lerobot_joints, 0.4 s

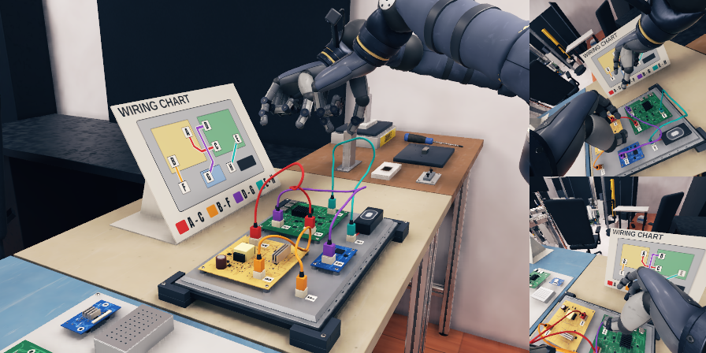R joints 100 3 -85 80 -121 66 -70, 605 181 244, 11 60 -79, 98 -21 -2, 40, tips 15 9 124, 15 84 126, 7 44 74, -10 40 66, -22 39 59. L joints 120 71 -95 116 95 -72 38, 484 257 253, -4 -14 -99, -98 22 1, 12, tips 16 -28 123, 16 -66 124, 6 -43 72, -10 -40 65, -21 -39 58. Torso joints 634. Camera 383 1068 425, 26 -91 -31, -96 -28 0
{"right_j1.pos": 100.1, "right_j2.pos": 3.0, "right_j3.pos": -84.8, "right_j4.pos": 80.1, "right_j5.pos": -121.2, "right_j6.pos": 66.4, "right_j7.pos": -70.3, "right_grip.pos": 42, "right_thumb_x.pos": 15.4, "right_thumb_y.pos": 8.8, "right_thumb_z.pos": 124.3, "right_index_x.pos": 15.1, "right_index_y.pos": 84.3, "right_index_z.pos": 125.6, "right_middle_x.pos": 6.6, "right_middle_y.pos": 43.8, "right_middle_z.pos": 73.8, "right_ring_x.pos": -9.9, "right_ring_y.pos": 40.2, "right_ring_z.pos": 66.0, "right_little_x.pos": -21.6, "right_little_y.pos": 39.2, "right_little_z.pos": 59.2, "left_j1.pos": 120.3, "left_j2.pos": 70.6, "left_j3.pos": -95.3, "left_j4.pos": 116.3, "left_j5.pos": 94.8, "left_j6.pos": -72.0, "left_j7.pos": 38.4, "left_grip.pos": 12, "left_thumb_x.pos": 15.6, "left_thumb_y.pos": -28.1, "left_thumb_z.pos": 122.9, "left_index_x.pos": 15.9, "left_index_y.pos": -66.3, "left_index_z.pos": 124.0, "left_middle_x.pos": 6.2, "left_middle_y.pos": -43.5, "left_middle_z.pos": 72.3, "left_ring_x.pos": -10.0, "left_ring_y.pos": -40.1, "left_ring_z.pos": 64.7, "left_little_x.pos": -21.0, "left_little_y.pos": -39.3, "left_little_z.pos": 58.5, "t1.pos": 634.1}

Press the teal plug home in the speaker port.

{"right_j1.pos": 100.1, "right_j2.pos": 3.0, "right_j3.pos": -84.9, "right_j4.pos": 80.3, "right_j5.pos": -121.4, "right_j6.pos": 66.4, "right_j7.pos": -70.1, "right_grip.pos": 42, "right_thumb_x.pos": 15.4, "right_thumb_y.pos": 8.7, "right_thumb_z.pos": 124.3, "right_index_x.pos": 15.2, "right_index_y.pos": 84.2, "right_index_z.pos": 125.5, "right_middle_x.pos": 6.6, "right_middle_y.pos": 44.0, "right_middle_z.pos": 74.1, "right_ring_x.pos": -10.0, "right_ring_y.pos": 40.3, "right_ring_z.pos": 65.2, "right_little_x.pos": -21.4, "right_little_y.pos": 38.9, "right_little_z.pos": 59.4, "left_j1.pos": 115.8, "left_j2.pos": 71.8, "left_j3.pos": -101.7, "left_j4.pos": 131.1, "left_j5.pos": 76.9, "left_j6.pos": -69.0, "left_j7.pos": 49.6, "left_grip.pos": 24, "left_thumb_x.pos": 15.3, "left_thumb_y.pos": -20.4, "left_thumb_z.pos": 124.4, "left_index_x.pos": 15.4, "left_index_y.pos": -74.1, "left_index_z.pos": 125.3, "left_middle_x.pos": 6.2, "left_middle_y.pos": -44.3, "left_middle_z.pos": 74.1, "left_ring_x.pos": -9.4, "left_ring_y.pos": -40.1, "left_ring_z.pos": 66.1, "left_little_x.pos": -20.5, "left_little_y.pos": -38.8, "left_little_z.pos": 59.7, "t1.pos": 634.9}
